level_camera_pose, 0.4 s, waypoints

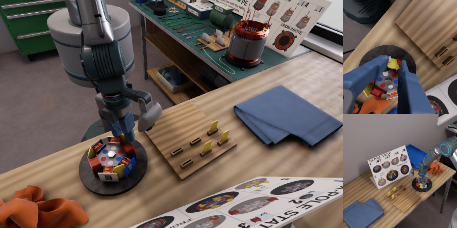R -111 484 380, 10 99 -6, 86 -11 -49, 29. Camera 1358, 2 71 70, 100 -3 0
R472621345510599494586489451029

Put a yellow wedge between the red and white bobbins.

R472621345510599494586489451044
